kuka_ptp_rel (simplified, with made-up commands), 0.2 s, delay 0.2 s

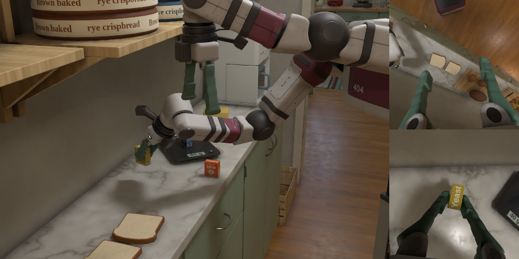R joints 27 18 80 -18 -88 -116, 527 -440 981, 30 -56 -77, -89 -45 -2, 21. L joints 102 -1 20 -158 115 -151, 525 -53 1242, 0 0 -100, 0 100 0, 100. Torso joints 861. Camera 894 753 1505, -38 -86 -34, -91 41 -2

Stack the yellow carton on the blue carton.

R: PTP_REL {A1 -4.78, A2 5.81, A3 5.93, A4 4.97, A5 -3.41, A6 3.41}
R: GRIP(17.7)
L: PTP_REL {A1 -0.02, A2 -0.01, A3 0.06, A4 0.00, A5 0.04, A6 0.02}
